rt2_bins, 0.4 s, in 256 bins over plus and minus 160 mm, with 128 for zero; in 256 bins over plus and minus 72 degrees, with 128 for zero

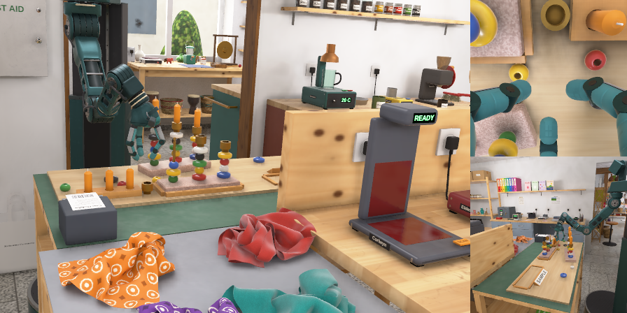R 454 320 114, 0 0 -100, -2 -100 0, 39, tips 0 -28 152, 24 14 152, -24 14 152. Base. Camera 1950 678 525, -97 -5 -26, -7 100 6

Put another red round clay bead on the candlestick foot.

0 158 93 91 128 128 122 187 128 128 128 128 128 128 128 128 128 128 128 128
